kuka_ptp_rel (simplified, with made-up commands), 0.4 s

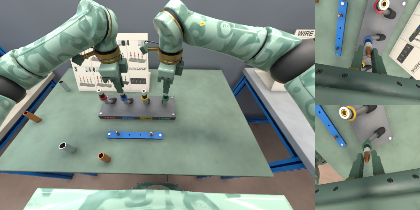R joints 99 16 -82 95 -131 121 140, 475 -27 194, 1 0 -100, 98 -22 1, 19. L joints 86 34 -65 107 140 -142 -141, 472 152 195, 0 1 -100, 100 8 0, 19. Torso joints 282. Base. Camera 162 2 508, 59 1 -81, 2 -100 0

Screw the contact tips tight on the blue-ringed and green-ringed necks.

R: PTP_REL {A1 4.98, A2 0.40, A3 -6.12, A4 -0.12, A5 8.76, A6 -7.59, A7 -46.13}
L: PTP_REL {A1 8.41, A2 2.37, A3 -10.73, A4 0.07, A5 -4.13, A6 13.85, A7 40.78}
